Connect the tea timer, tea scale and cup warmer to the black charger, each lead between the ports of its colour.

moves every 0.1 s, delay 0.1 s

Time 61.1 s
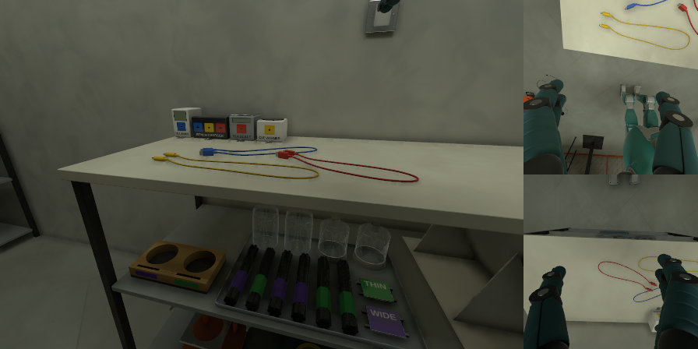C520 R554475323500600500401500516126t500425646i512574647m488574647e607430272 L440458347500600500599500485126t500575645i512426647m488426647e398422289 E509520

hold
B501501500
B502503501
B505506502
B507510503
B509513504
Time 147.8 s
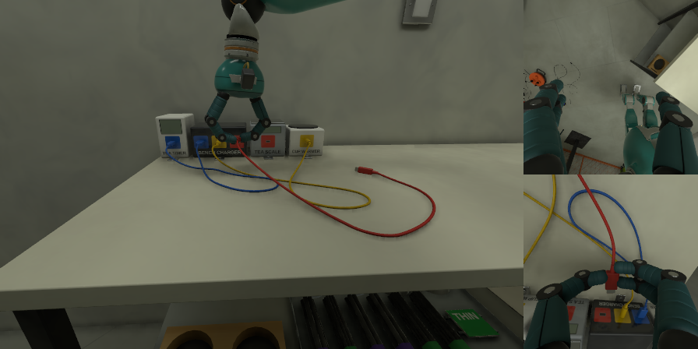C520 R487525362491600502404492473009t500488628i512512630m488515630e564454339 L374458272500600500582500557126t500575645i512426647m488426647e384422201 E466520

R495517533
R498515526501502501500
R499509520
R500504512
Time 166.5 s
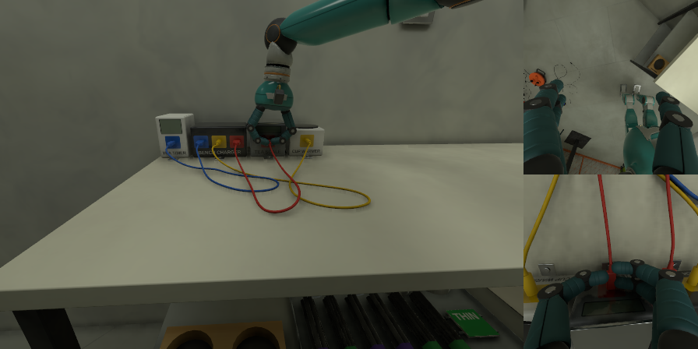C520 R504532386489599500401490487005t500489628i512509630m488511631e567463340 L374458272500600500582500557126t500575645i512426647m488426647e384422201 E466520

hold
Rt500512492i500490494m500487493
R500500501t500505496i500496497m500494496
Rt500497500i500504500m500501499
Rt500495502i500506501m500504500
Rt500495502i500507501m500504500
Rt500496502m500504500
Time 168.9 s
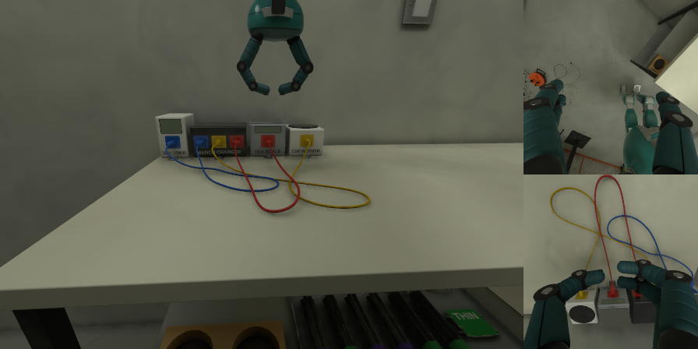C520 R505502355500600500400500495015t500484629i512516630m488516631e577448334 L374458272500600500582500557126t500575645i512426647m488426647e384422202 E466520

hold
hold
hold
R500500500
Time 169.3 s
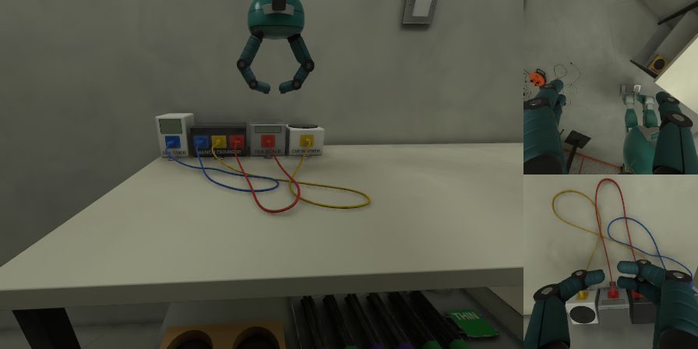C520 R505502354500600500400500495015t500484629i512516630m488515631e578448334 L374458272500600500582500557126t500575645i512426647m488426647e384422202 E466520

hold
hold
hold
hold
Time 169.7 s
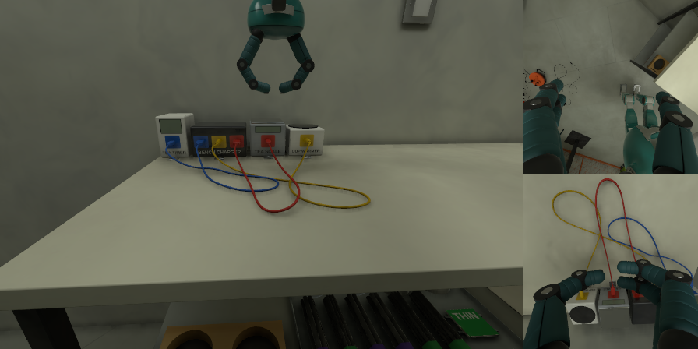C520 R505502354500600500400500495015t500484629i512516630m488515631e577448334 L374458272500600500582500557126t500575645i512426647m488426647e384422202 E466520

done
